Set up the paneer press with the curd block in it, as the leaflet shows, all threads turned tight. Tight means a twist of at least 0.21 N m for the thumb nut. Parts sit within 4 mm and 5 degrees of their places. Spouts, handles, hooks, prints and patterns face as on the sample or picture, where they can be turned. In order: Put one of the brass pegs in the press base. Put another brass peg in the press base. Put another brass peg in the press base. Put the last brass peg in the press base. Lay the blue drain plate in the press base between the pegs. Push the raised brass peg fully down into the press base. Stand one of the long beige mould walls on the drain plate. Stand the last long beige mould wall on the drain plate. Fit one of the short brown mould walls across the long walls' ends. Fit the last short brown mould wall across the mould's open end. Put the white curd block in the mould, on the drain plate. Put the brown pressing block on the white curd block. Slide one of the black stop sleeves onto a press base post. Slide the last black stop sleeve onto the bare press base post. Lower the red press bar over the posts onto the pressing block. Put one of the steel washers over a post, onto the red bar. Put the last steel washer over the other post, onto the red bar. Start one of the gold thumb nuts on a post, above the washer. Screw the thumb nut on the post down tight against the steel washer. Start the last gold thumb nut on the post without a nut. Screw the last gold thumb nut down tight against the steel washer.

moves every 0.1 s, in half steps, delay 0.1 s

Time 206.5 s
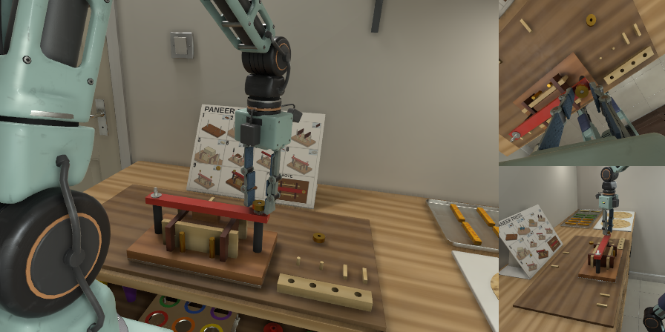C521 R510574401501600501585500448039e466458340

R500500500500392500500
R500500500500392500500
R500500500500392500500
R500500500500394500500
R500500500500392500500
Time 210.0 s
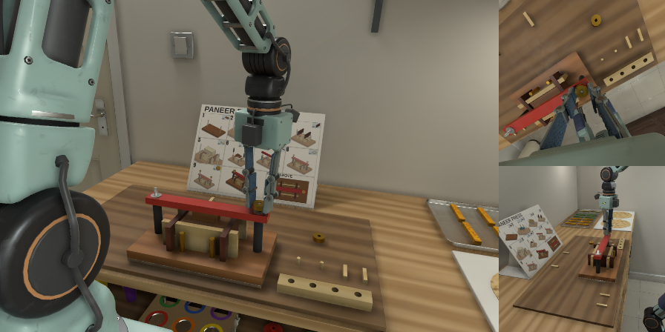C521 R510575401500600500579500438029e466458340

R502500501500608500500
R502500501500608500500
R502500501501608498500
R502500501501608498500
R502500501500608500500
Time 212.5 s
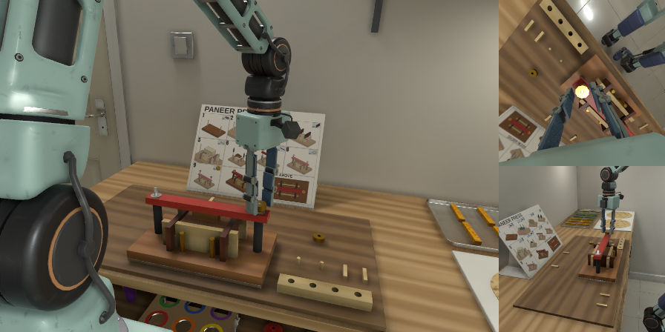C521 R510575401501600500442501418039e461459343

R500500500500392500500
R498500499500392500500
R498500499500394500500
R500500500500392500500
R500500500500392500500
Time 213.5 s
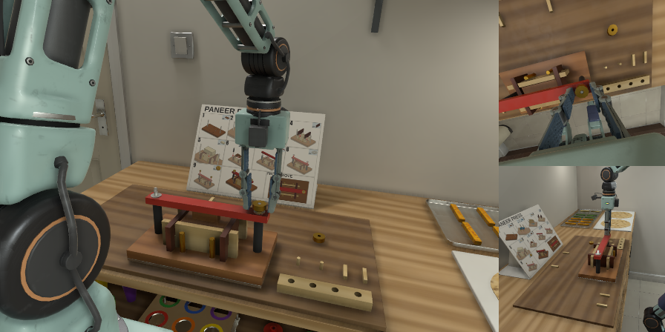C521 R510575401501600500599499487039e467458339

R500500500500392500500
R500500500500392500500
R500500500500394500500
R500500500500392500500
R500500500500392500500
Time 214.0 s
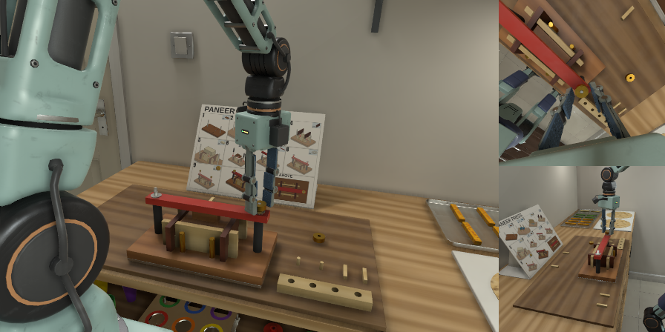C521 R510575401501600501563499578039e469458337

R500500500500390500500
R500500500500392500500
R500500500500396500500
R500500500500412500500
R500500500500434500500
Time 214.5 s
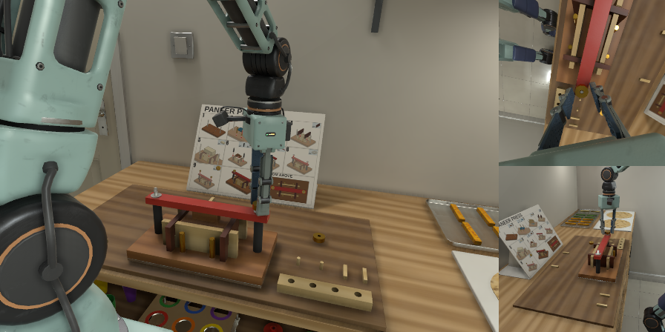C521 R510575401501600501468499595039e472458336

R500500500500466500500
R500500500500490500500
hold
R500500500500500500500
R500500500500502500487
R500500500500506500500
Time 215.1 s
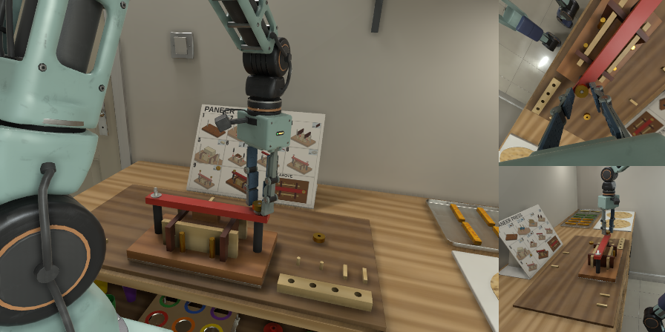C521 R510575401501600501440500580039e472458336

R500502500500516500500
R500502500500534500500
R500502500500554500500
R500502500500578500500
R500502500500598500500
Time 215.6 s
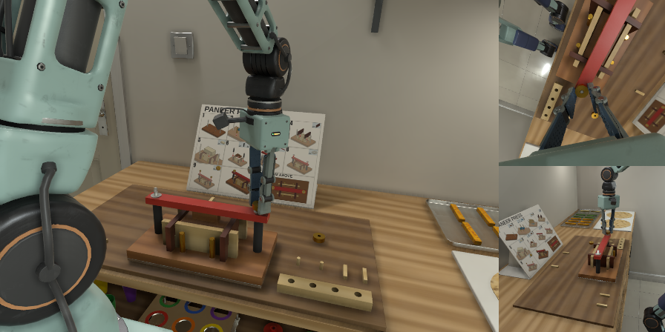C521 R510575401501600501462500593029e472458336

R500500500500608500500
R500500500500608500500
R500500500500608500500
R500500500500608500500
R500500500500606500500
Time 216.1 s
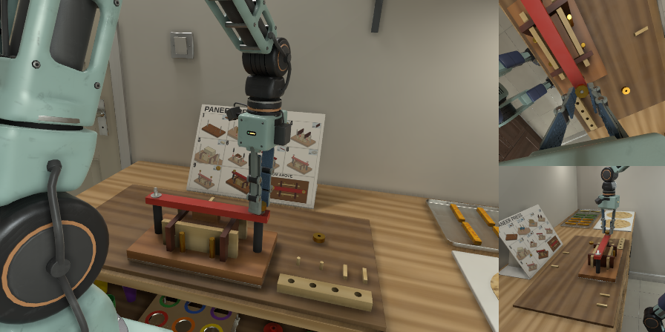C521 R510575401501600501556499583029e469458337

R500500500500608500500
R500500500500608500500
R500500500500608500500
R500500500500608500500
R500500500500608500500
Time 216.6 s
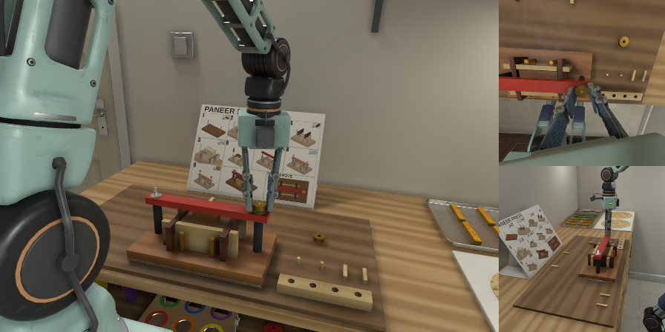C521 R510575401501600501600499496029e467458339

R502500501500608500500
R502500501500608500500
R502500501500608500500
R502500501500606500500
R502500501500608500500
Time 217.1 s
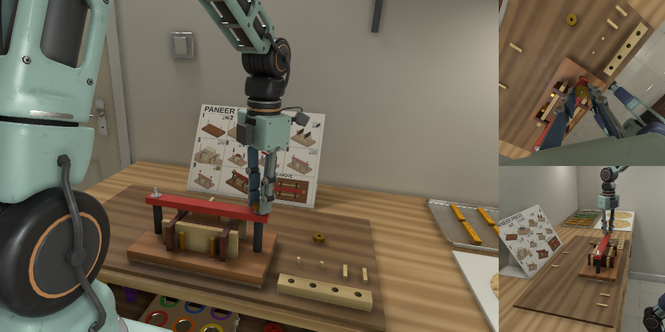C521 R510575401501600500548500412029e465458341

R502500501501608498500
R500500500501608498500
R502500501500608500500
R502500501500606500500
R500500500500608500500
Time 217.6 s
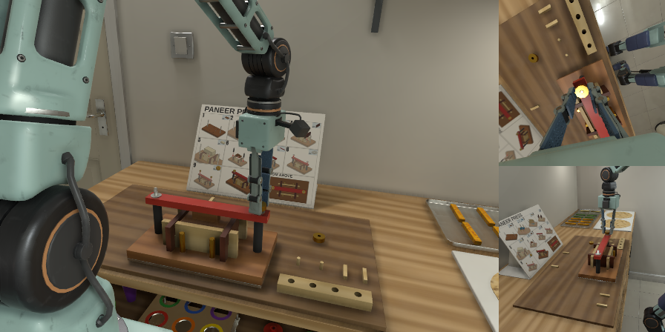C521 R510575401501600500450501414029e462459343

R500500500500610500500
R500500500500608500500
R500500500500606500500
R500500500500606500500e479504514
R500500500500588500500
